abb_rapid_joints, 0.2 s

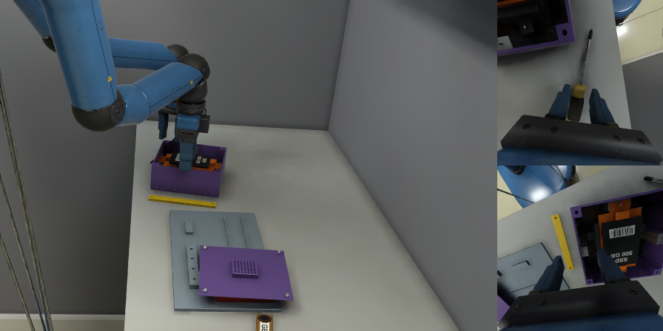R joints -22 12 87 -1 -98 64, 482 -56 96, 2 -1 -100, 66 75 0, 64. L joints -3 28 54 0 -82 32, 591 186 49, 0 0 -100, -49 87 0, 38. Torso joints 842. Base. Camera -377 -1256 735, 61 69 -40, 78 -62 11
T_ROB_R: MoveAbsJ [-22.1,11.8,86.8,-0.9,-97.8,63.5], vmax, fine, tool0;
T_ROB_R: g_MoveTo 63.8;
T_ROB_L: MoveAbsJ [-3.4,27.9,54.3,-0.2,-82.1,32.4], vmax, fine, tool0;
T_ROB_L: g_MoveTo 37.7;
Set_torso [841.8];
Set_base [0.0,0.0,0.0];

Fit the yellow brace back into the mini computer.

T_ROB_R: MoveAbsJ [-19.6,6.7,90.7,-0.6,-97.0,61.3], vmax, fine, tool0;
T_ROB_R: g_MoveTo 32.0;
T_ROB_L: MoveAbsJ [-3.3,28.0,54.0,-0.2,-81.9,32.4], vmax, fine, tool0;
